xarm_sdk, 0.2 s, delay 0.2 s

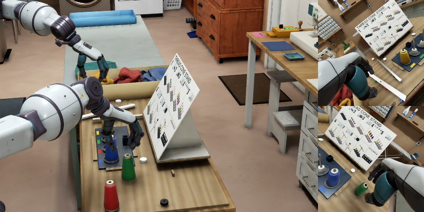R 648 -261 161, -1 0 -100, 98 22 -1, 44, tips 21 26 153, 34 90 155, 9 91 155. L 570 329 190, 1 0 -100, -98 21 -1, 46, tips 21 -25 153, 34 -91 155, 9 -91 155. Base. Camera 563 -1747 971, 13 90 -41, 99 -15 -2
right.set_servo_cartesian([648.2, -260.9, 161.5, -179.5, -0.2, 102.4])
right.set_gripper_position(314)
right.move_thumb(21.2, 26.0, 153.0)
right.move_index(33.8, 90.1, 154.7)
right.move_middle(9.4, 90.6, 154.7)
left.set_servo_cartesian([570.0, 328.7, 190.0, -179.4, 0.4, -102.1])
left.set_gripper_position(326)
left.move_thumb(21.3, -24.8, 153.3)
left.move_index(33.8, -90.9, 155.0)
left.move_middle(8.9, -90.8, 154.7)
base.move(0.0, 0.0, 0.0)

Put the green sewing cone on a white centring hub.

right.set_servo_cartesian([662.7, -249.1, 144.5, -180.0, -0.1, 102.4])
right.set_gripper_position(316)
right.move_thumb(21.4, 25.3, 153.8)
right.move_index(33.8, 90.2, 154.7)
right.move_middle(9.4, 90.7, 154.7)
left.set_servo_cartesian([569.6, 328.5, 190.2, -179.4, 0.3, -102.1])
left.set_gripper_position(325)
left.move_thumb(21.7, -24.2, 153.7)
base.move(-0.1, -0.1, 0.0)
